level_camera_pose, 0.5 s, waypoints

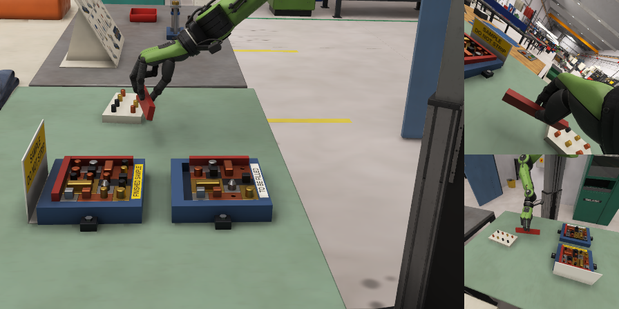R -177 456 1405, -28 96 -6, -94 -28 -19, 8, tips 14 35 124, 24 57 126, 6 58 125, -10 43 56. Base. Camera 558, 1 39 92, 100 -4 0
R456614601472596494406472481008t500500500i500500500m500500500r500500500 B500500500

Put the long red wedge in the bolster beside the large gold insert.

R467613578480598499402480501000t505526490i498485494m499488494
